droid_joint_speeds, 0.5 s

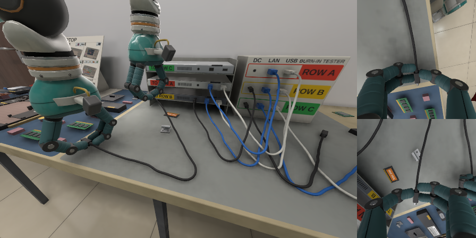R joints 104 23 -70 75 83 -88 -67, 514 78 80, 4 6 -100, -77 64 1, 5, tips 0 -13 129, 12 9 130, -12 10 131. L joints 79 66 -67 126 74 -88 44, 397 194 13, 4 6 -100, -84 55 0, 5, tips 0 13 130, 12 -9 130, -12 -10 131. Torso joints 429. Base. Head 0 29. Camera 194 0 190, 88 0 -48, 0 -100 0

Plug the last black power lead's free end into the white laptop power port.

[0.08, 0.22, 0.10, 0.30, 0.11, -0.15, 0.34, 1.00, 0.000, 0.000, 0.000, 0.000, 0.000, 0.000, 0.000, 0.000, 0.000, 0.28, 0.04, 0.18, 0.05, 0.36, -0.20, -0.30, 1.00, 0.000, 0.000, 0.000, 0.000, 0.000, 0.000, 0.000, 0.000, 0.000, -0.001, 0.000, 0.000, 0.000, 0.00, 0.00]
